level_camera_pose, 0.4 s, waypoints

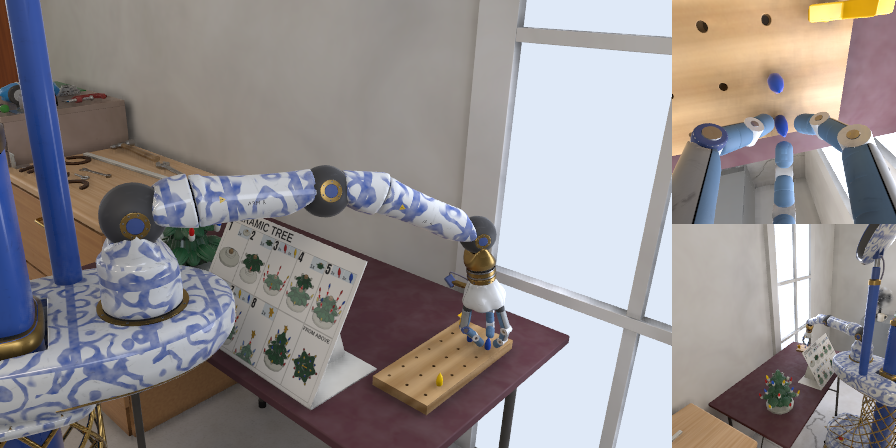R 336 724 1164, 20 98 5, 96 -20 17, 23, tips 0 -19 147, 17 10 147, -17 10 147. Base. Camera 1514, 0 37 93, 100 -1 0
R584681541520598505596480517023t500500500i500500500m500500500 B500500500

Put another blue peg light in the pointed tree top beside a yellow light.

R584684541521598506596478517008t500508500i493496500m508496500
